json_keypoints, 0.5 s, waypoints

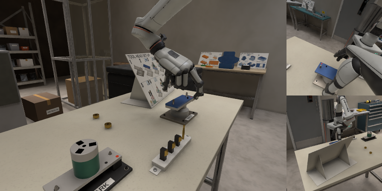R 470 -426 122, -8 -28 -96, -96 28 0, 135, tips 21 -14 176, 33 148 177, 8 136 179, -14 57 94, -30 56 85. Base. Camera 383 225 296, 36 -88 -30, -93 -38 0
{"arm": {"points": [478.9, -392.9, 236.5, 544.1, -447.9, 121.9, 395.3, -404.4, 121.3], "thumb": [21.0, -14.3, 175.6], "index": [33.4, 147.7, 177.4], "middle": [8.2, 136.2, 179.0], "ring": [-14.1, 56.9, 93.6], "little": [-30.1, 55.7, 84.8]}, "base": [0.0, 0.0, 0.000]}

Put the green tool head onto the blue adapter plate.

{"arm": {"points": [479.1, -393.3, 253.5, 535.8, -445.9, 138.9, 404.1, -407.3, 138.3], "thumb": [21.0, 0.8, 176.6], "index": [34.0, 135.9, 178.3], "middle": [9.1, 136.1, 178.1], "ring": [-14.1, 56.9, 93.5], "little": [-29.7, 55.7, 84.5]}, "base": [0.1, -0.2, 0.000]}
